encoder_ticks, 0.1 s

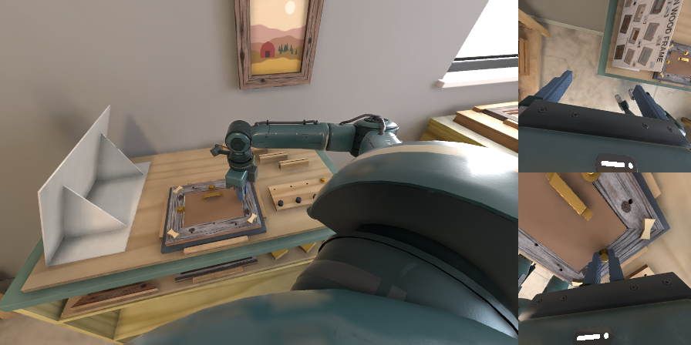R joints 54 65 -64 111 73 -87 14, 415 -312 62, 3 1 -100, 47 -88 1, 14. L joints 112 35 -79 59 96 -99 -6, 596 253 414, 29 -19 -94, -56 -83 -1, 110. Torso joints 447. Base. Head -45 42. Camera 88 -59 521, 52 -53 -67, -71 -71 0
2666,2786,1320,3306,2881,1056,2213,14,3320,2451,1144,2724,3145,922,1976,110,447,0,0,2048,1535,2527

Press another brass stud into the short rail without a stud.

2666,2784,1318,3306,2880,1050,2215,0,3320,2450,1144,2724,3145,922,1976,110,447,0,0,2048,1537,2527
